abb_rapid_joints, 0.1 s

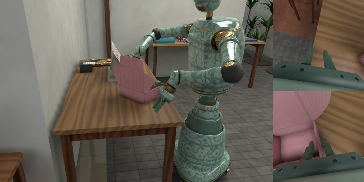R joints 86 45 -101 100 78 -49 38, 559 -158 103, 41 34 -85, 64 -77 0, 32. L joints 65 70 -88 125 52 -71 91, 457 308 84, 53 1 -85, 1 -100 -1, 32. Torso joints 325. Base. Camera 702 1339 641, -12 -91 -40, -99 13 1
T_ROB_R: MoveAbsJ [86.1,45.1,-101.2,99.6,77.6,-49.4,37.8], vmax, fine, tool0;
T_ROB_R: g_MoveTo 32.3;
T_ROB_L: MoveAbsJ [65.4,69.8,-87.8,124.8,52.5,-71.2,91.2], vmax, fine, tool0;
T_ROB_L: g_MoveTo 32.4;
Set_torso [325.0];
Set_base [0.0,0.0,0.0];

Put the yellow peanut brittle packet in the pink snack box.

T_ROB_R: MoveAbsJ [89.3,55.4,-103.4,110.1,78.2,-51.3,40.8], vmax, fine, tool0;
T_ROB_R: g_MoveTo 33.8;
T_ROB_L: MoveAbsJ [65.4,69.8,-87.8,124.9,52.6,-71.4,91.3], vmax, fine, tool0;
